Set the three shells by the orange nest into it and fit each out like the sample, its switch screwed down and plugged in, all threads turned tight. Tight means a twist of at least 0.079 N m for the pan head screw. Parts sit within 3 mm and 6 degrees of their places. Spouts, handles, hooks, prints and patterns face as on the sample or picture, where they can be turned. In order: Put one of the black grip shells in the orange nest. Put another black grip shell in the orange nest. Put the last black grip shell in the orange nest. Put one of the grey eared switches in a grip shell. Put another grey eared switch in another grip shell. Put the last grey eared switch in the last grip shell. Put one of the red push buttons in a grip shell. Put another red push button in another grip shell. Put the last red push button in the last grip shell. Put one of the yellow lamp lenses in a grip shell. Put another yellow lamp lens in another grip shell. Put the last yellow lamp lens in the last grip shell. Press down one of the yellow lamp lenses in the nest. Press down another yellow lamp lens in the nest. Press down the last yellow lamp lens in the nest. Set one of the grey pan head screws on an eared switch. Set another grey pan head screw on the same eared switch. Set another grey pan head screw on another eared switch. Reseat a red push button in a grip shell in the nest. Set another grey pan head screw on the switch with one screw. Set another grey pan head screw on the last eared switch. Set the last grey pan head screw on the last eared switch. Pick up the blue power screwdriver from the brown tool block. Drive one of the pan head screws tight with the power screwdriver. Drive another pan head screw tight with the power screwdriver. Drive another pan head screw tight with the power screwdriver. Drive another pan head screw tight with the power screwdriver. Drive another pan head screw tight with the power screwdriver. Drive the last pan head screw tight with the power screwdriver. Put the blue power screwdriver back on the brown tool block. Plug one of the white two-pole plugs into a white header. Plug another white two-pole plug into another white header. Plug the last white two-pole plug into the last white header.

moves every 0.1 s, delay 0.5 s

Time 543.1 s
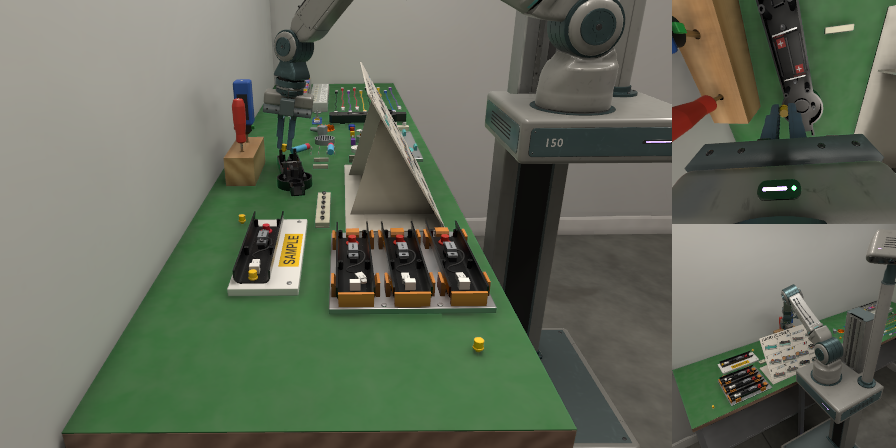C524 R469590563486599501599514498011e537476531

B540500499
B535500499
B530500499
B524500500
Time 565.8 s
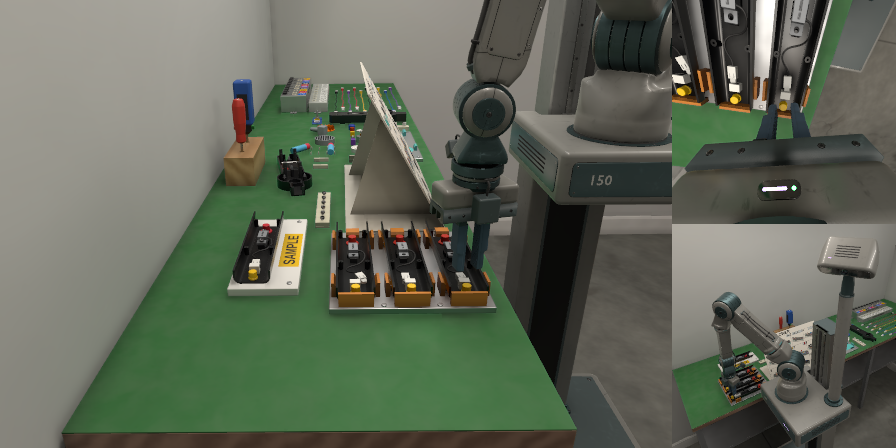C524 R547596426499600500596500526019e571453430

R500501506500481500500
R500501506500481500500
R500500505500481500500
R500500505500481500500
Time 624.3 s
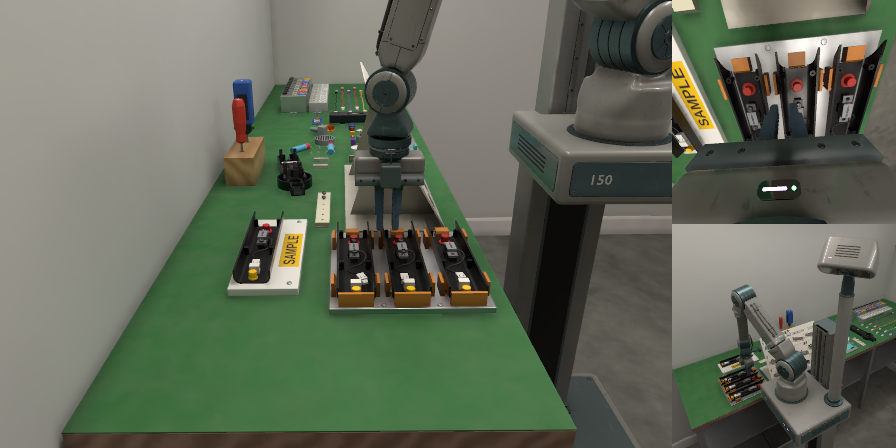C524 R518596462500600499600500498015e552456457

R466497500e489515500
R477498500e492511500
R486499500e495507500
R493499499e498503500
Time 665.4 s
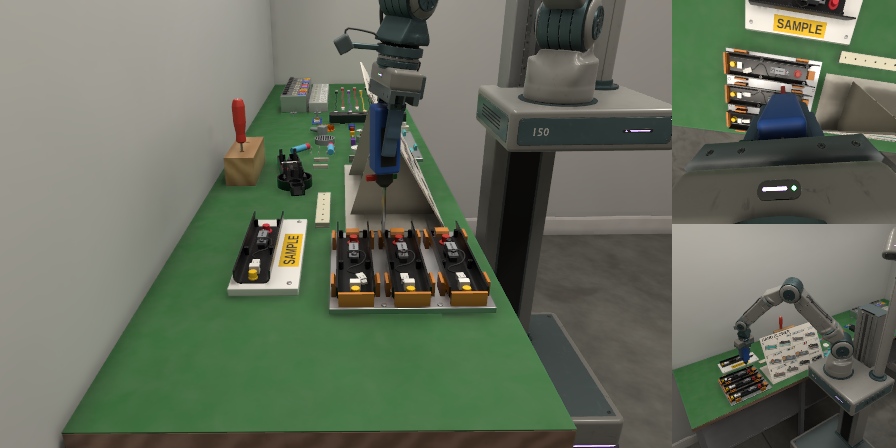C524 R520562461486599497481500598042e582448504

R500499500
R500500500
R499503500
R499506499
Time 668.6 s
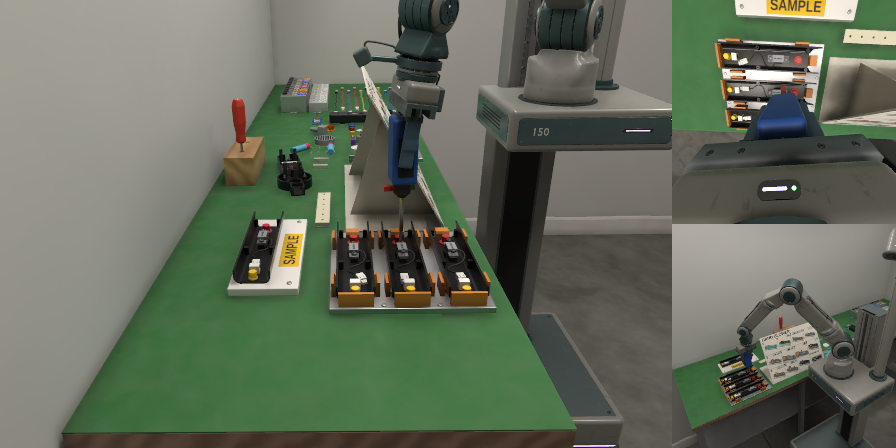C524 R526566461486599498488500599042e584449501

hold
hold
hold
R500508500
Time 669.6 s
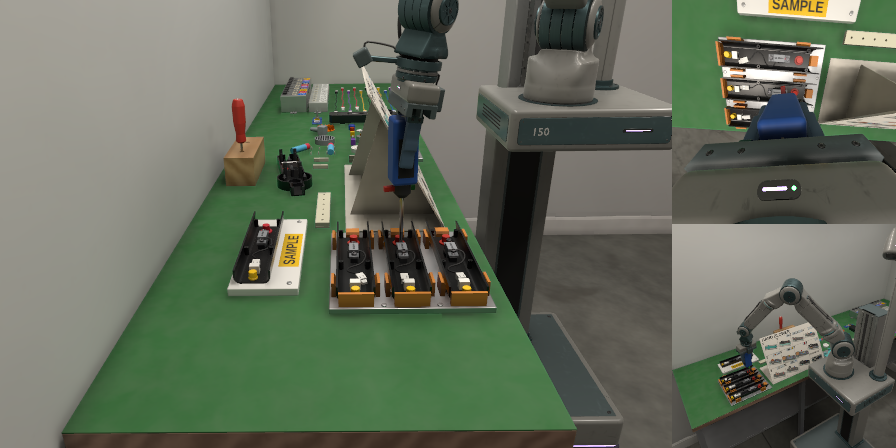C524 R526566461486599498486500599042e584449502

R500499500500486501500
R499498500500485501500
R500496500500486500500
R500492499500489500500
R501488496500496501500
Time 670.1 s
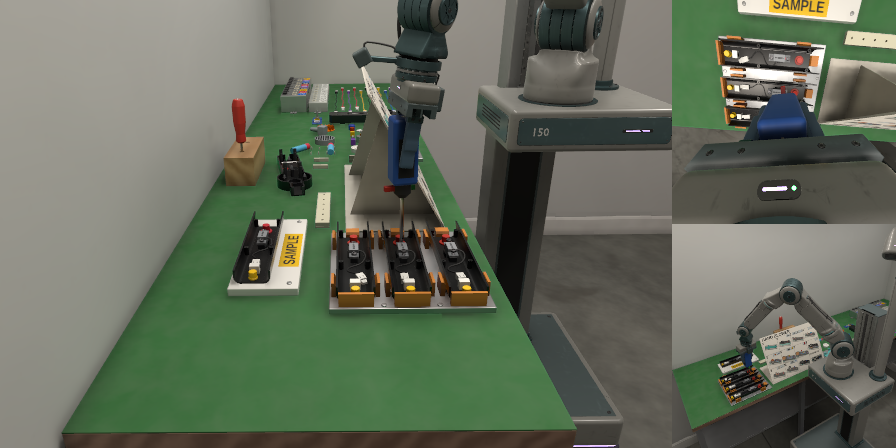C524 R526566461487599498483500599042e583449502

R501486492500504500500
R501491486500510500500
R501497482500512500500
R501501483500512500500
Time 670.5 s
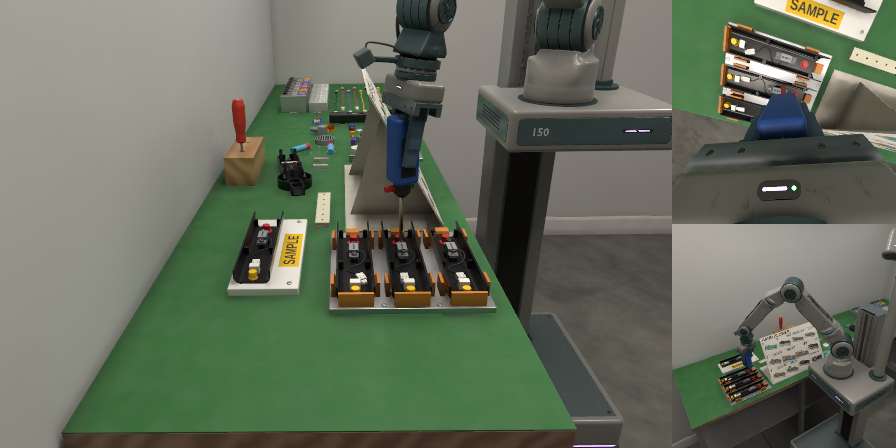C524 R525566460487599495464500593042e582448505

R501501487500510500500
R500500491499507501500
R500500495500504501500
R500499497500502500500
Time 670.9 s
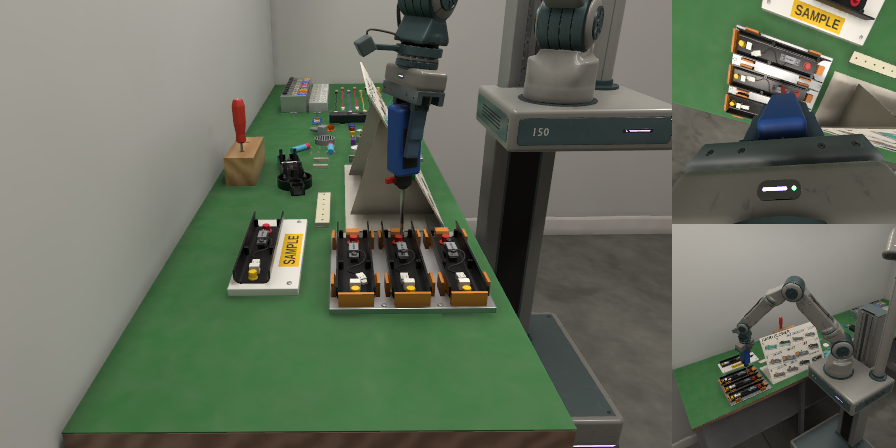C524 R526561457487599495466500594042e583447505

R500499499
R500499501
hold
R500499501
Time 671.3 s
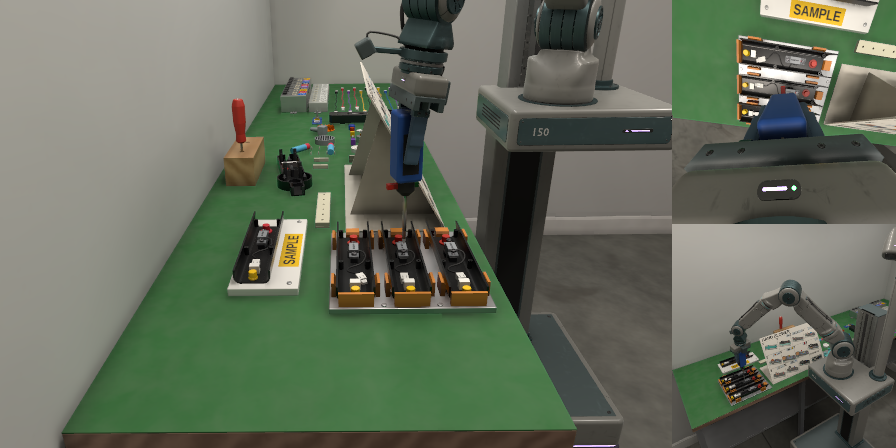C524 R526562451486599497480500598042e585450500

hold
R500501500
R500505500
R500507500
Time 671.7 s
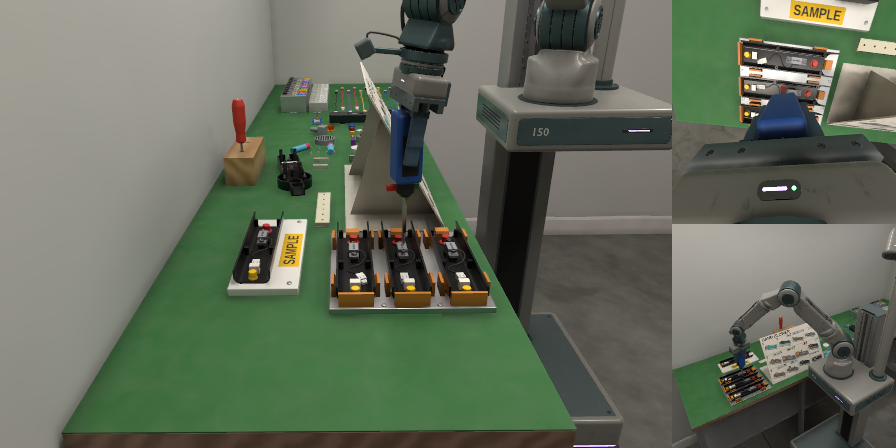C524 R526562451486599497482500598042e585450499

R500508500
R500507500
R500506500
R500507500
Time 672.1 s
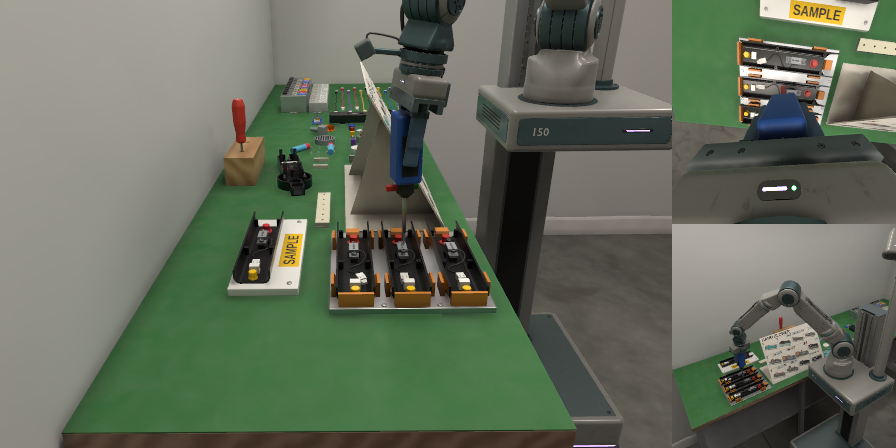C524 R526563451486599497481500598042e585450499

hold
hold
hold
R500508500
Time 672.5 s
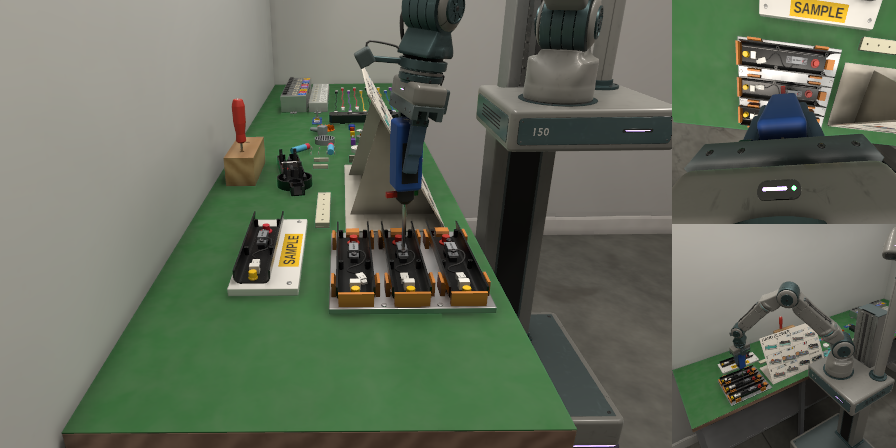C524 R526565451486599497481500598042e584452498

hold
hold
hold
hold
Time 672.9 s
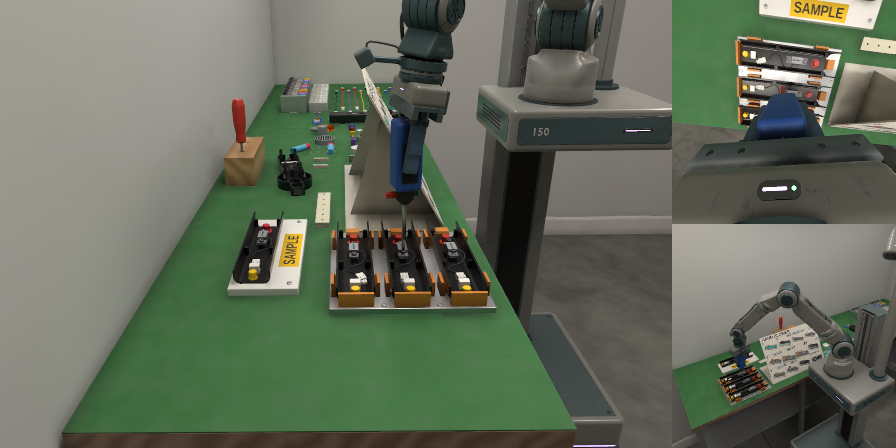C524 R526565451486599497481500598042e584452498

hold
R500507501
hold
R500507500
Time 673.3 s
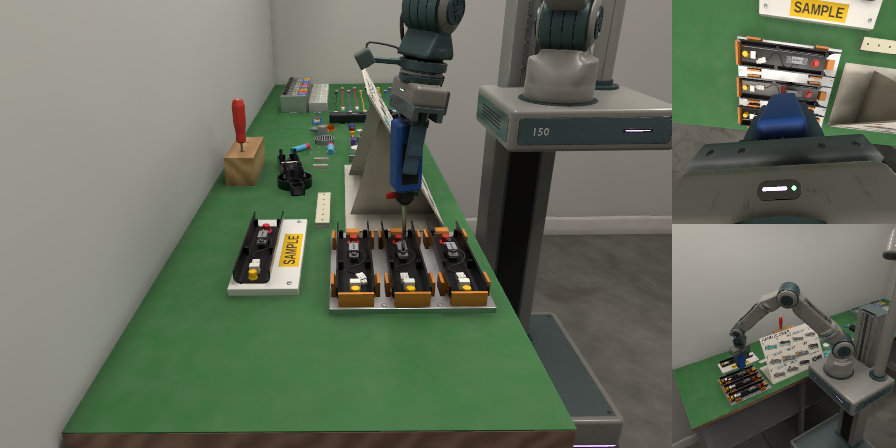C524 R526565451486599497481500598042e584452498

R500507500
hold
hold
R500507500
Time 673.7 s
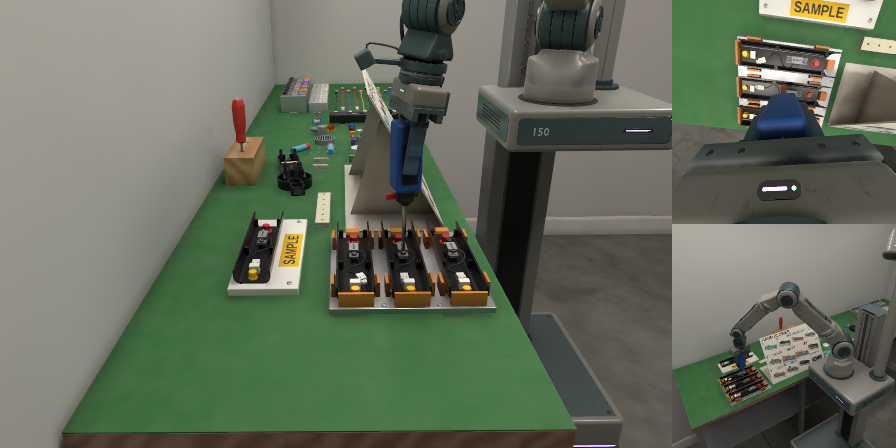C524 R526566451486599497481500598042e584452498

hold
hold
hold
R500507501
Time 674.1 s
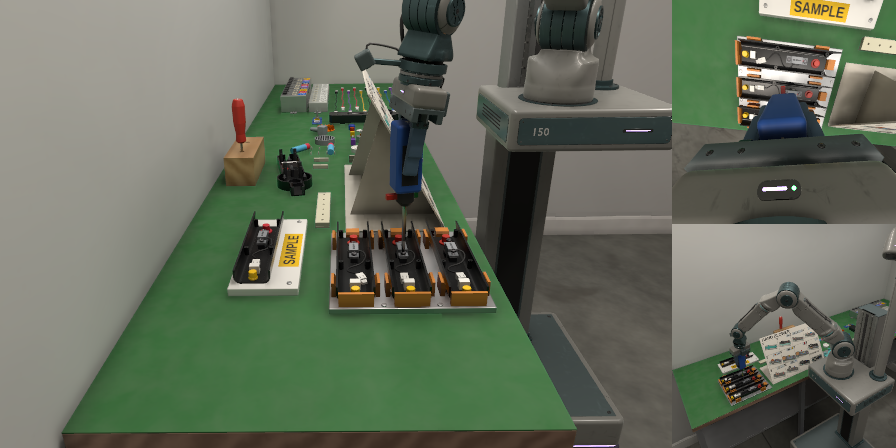C524 R526566451486599497481500598042e584452497

hold
Re496502500
R500507500
hold
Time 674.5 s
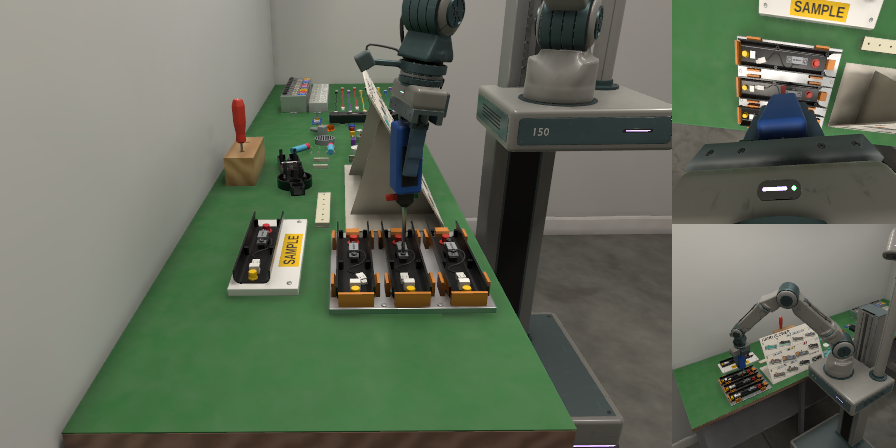C524 R526566451486599497481500598042e584452497

hold
hold
hold
R499504500
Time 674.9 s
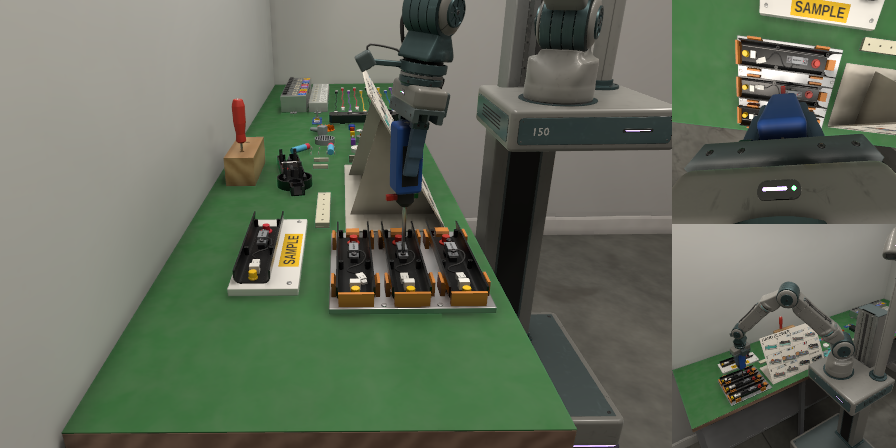C524 R526566451486599497481500598042e583452498

R499501500500501500500
R499500500500496500500
R500500500500490500500
R500499500500486501500
R500498500500484501500
R499495500500486500500
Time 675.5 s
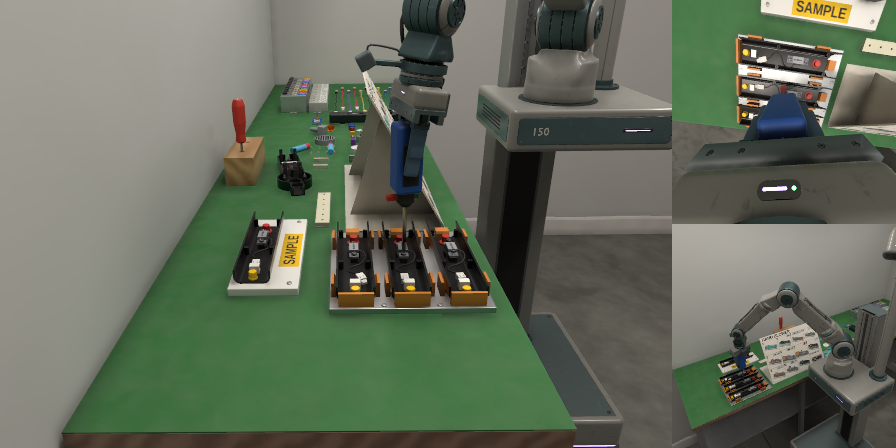C524 R526566451486599497479500598042e583452498

R501492500500490500500
R508488500500497500500
R519486500500503500500
R530491500500509500500
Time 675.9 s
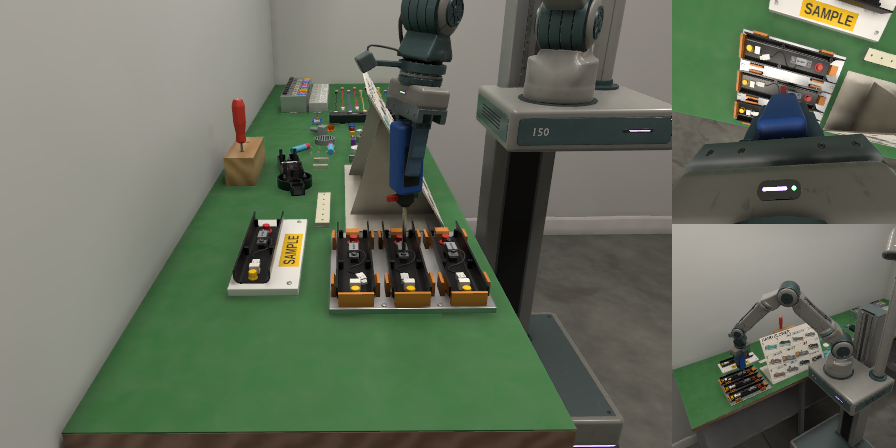C524 R526566451487599495467500594042e582451500

R537497500500512500500
R536501500501512500500
R529500501500510500500
R520500501500507500500
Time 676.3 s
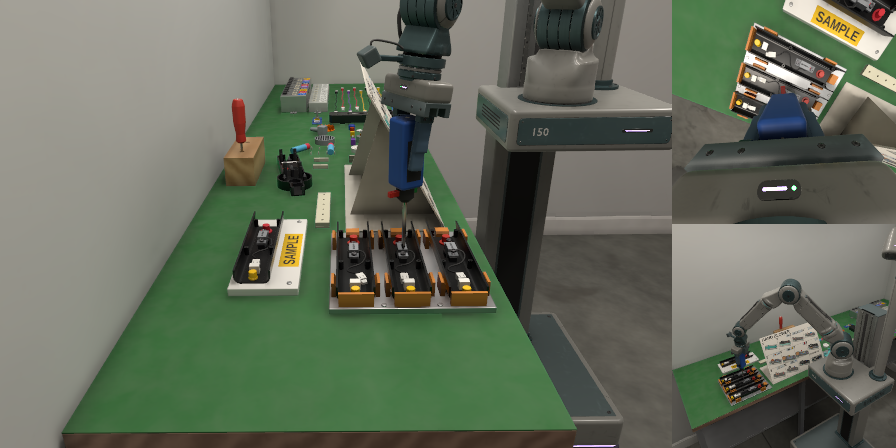C524 R527564451487599493454500589042e581449503

R512500501500505500500
R505500501
hold
hold
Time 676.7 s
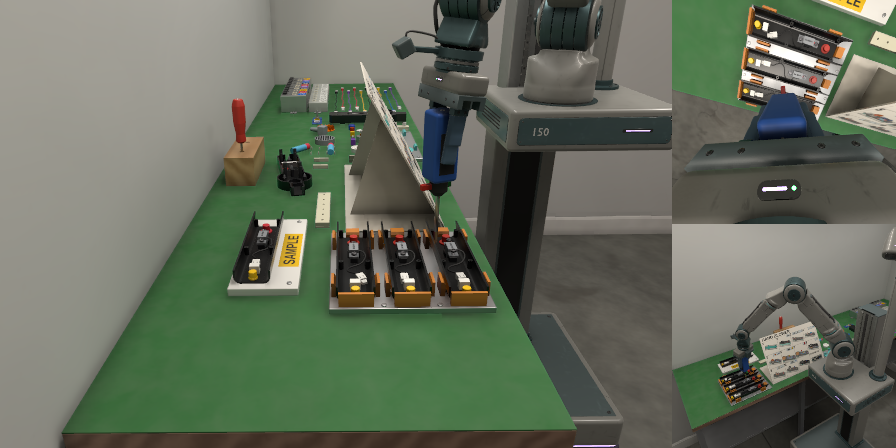C524 R540562450486599495467500594042e591445502

hold
R501503499
R501506499
R501508499
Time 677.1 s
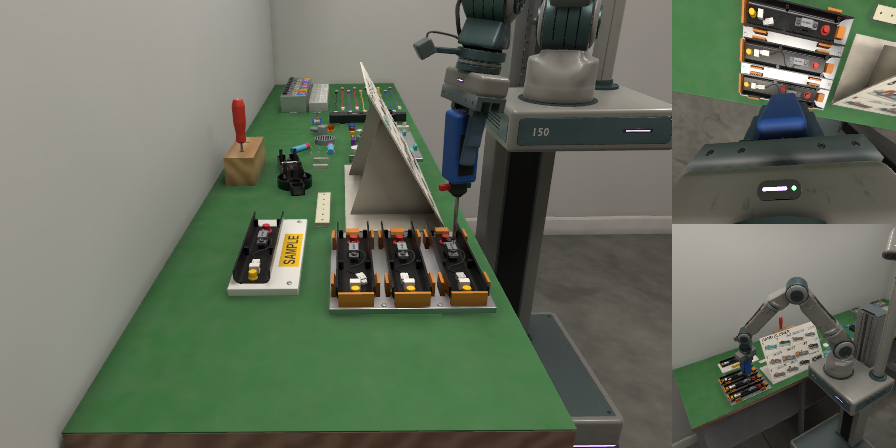C524 R546562450486599496475500597042e596444501

R500507500
R500506500
R501506500
R500507500
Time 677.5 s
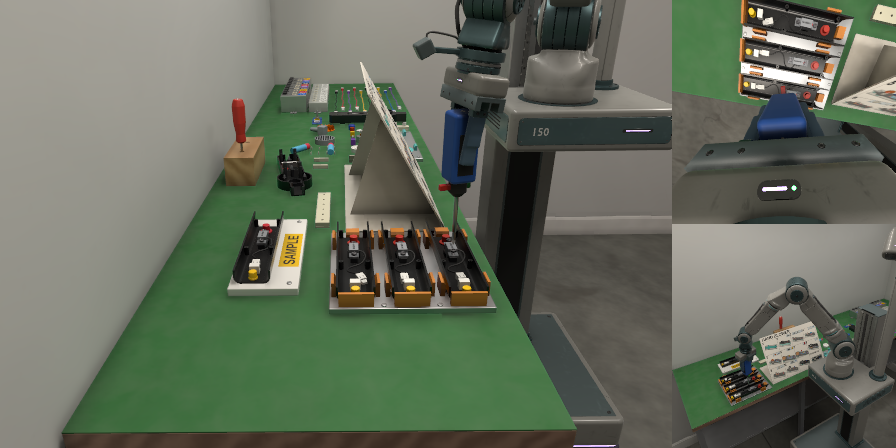C524 R546563450486599496475500597042e595444501

R500507500
hold
R500507500
hold
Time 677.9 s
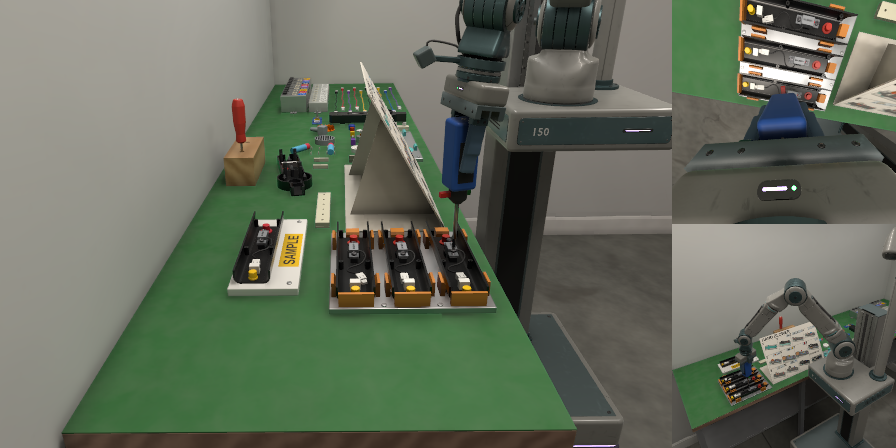C524 R546565450486599496475500597042e595445500

R500507500
R500507500
R500507500
hold
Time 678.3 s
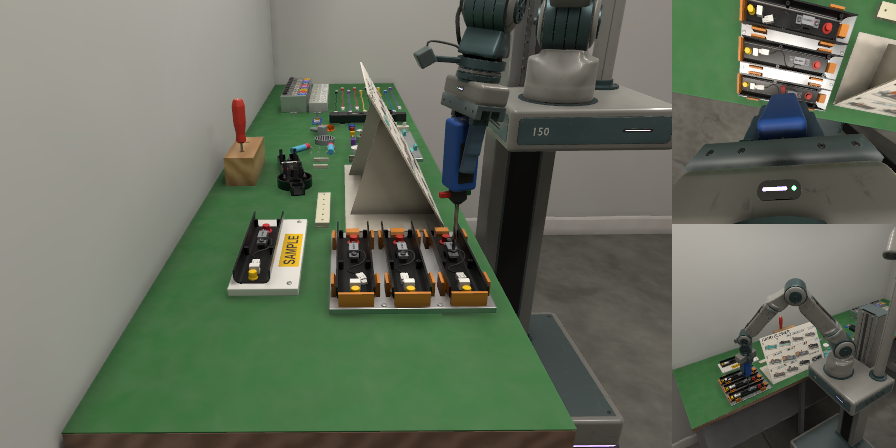C524 R546565450486599496475500597042e595446500

R500507500
hold
R500507500
hold
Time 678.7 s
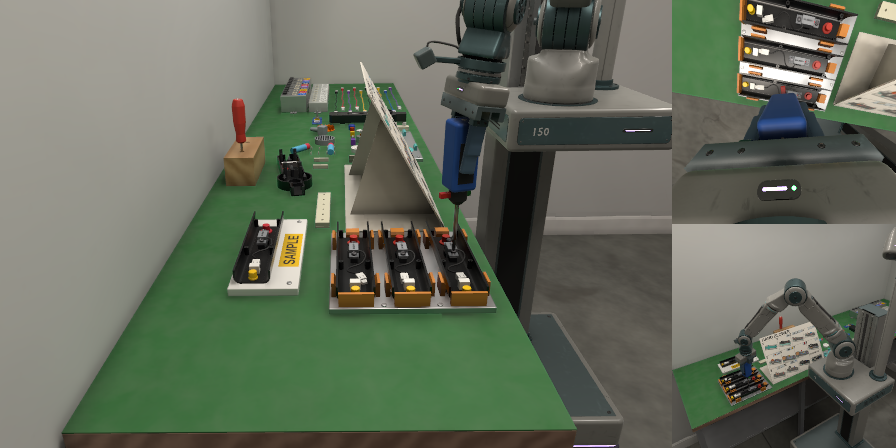C524 R546565450486599497475500597042e595446499

hold
R500507500
hold
hold
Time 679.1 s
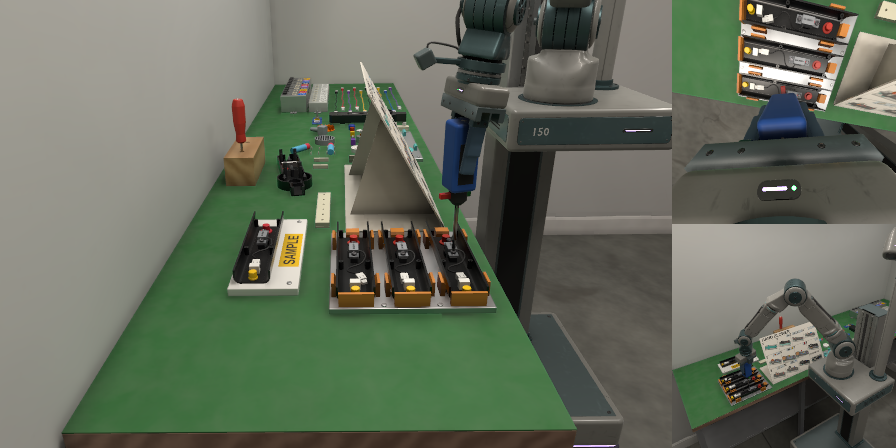C524 R546566450486599497475500597042e595446499

hold
hold
R500506501
hold
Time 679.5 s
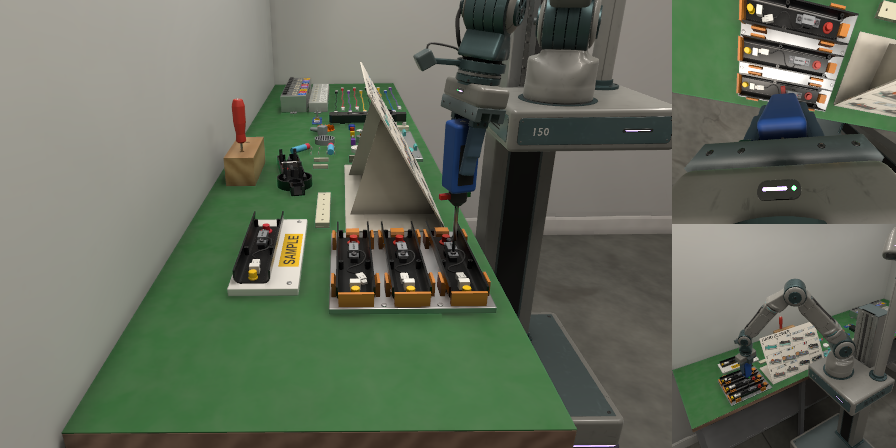C524 R546566450486599497475500597042e595446499

R500507500
hold
R500507500
hold
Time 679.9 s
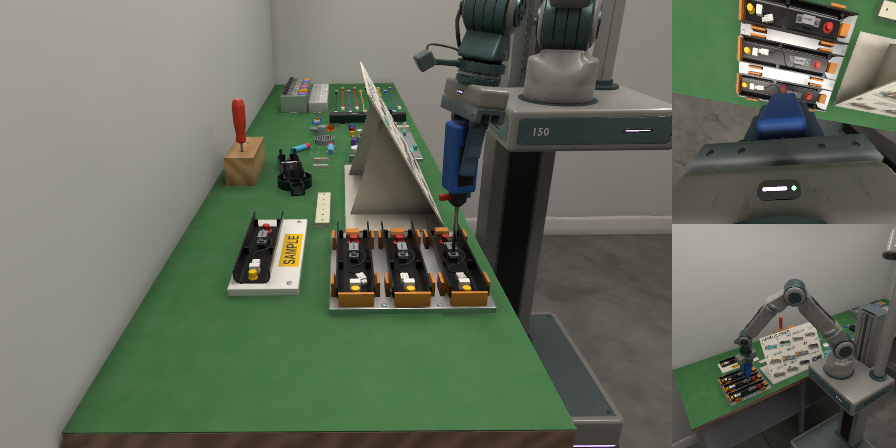C524 R546566450486599497475500597042e594446499

hold
hold
R500504500
R500501500500501500500
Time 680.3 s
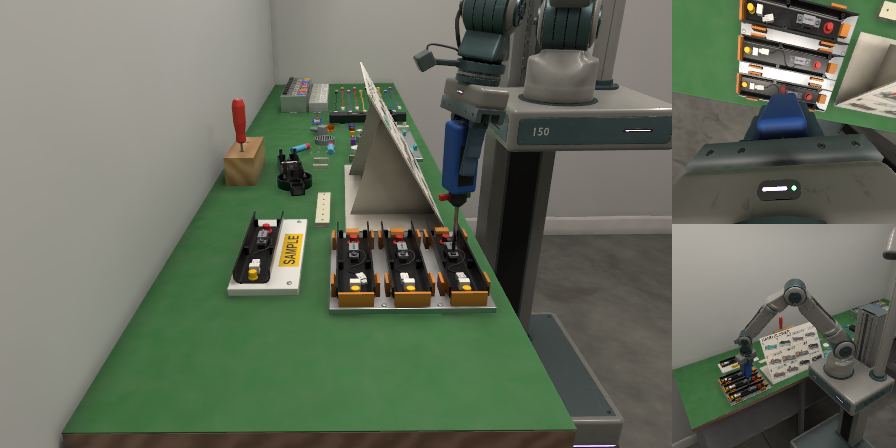C524 R546566450486599496474500597042e594446499

R500500500500496499500
R500499500500490500500
R500499500500485500500
R500498500500484500500
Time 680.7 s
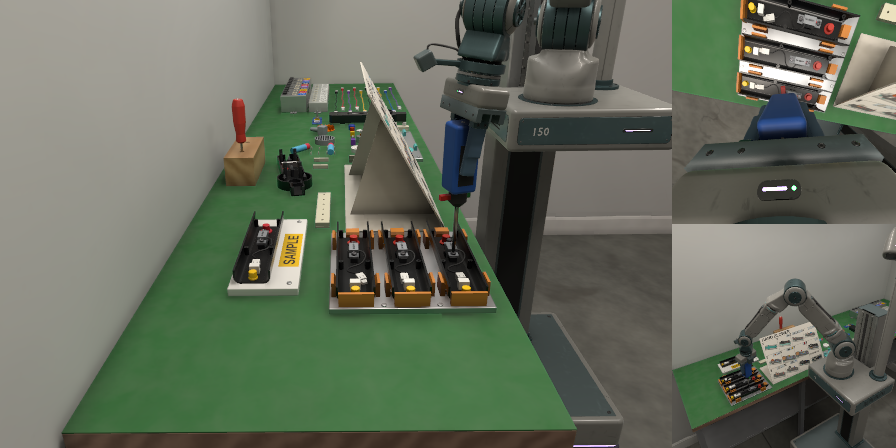C524 R546566450486599496473500596042e594446499

R500495500500486500500
R500492500500490500500
R501488504500497500500
R501486508500503500500
